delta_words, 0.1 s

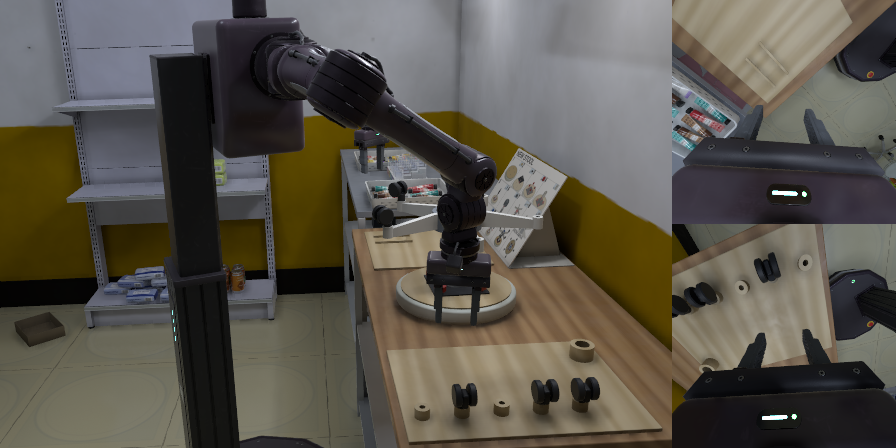R 206 527 1081, -1 100 6, -98 -2 19, 52. L 100 441 1969, 0 100 0, -73 0 -69, 59. Base. Camera 693, -1 30 95, 100 3 0

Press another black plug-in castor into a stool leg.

R right 1 down 34 near 48 tipaway 1 ccw 7 tipright 1 L right 0 tipaway 0 B500500500
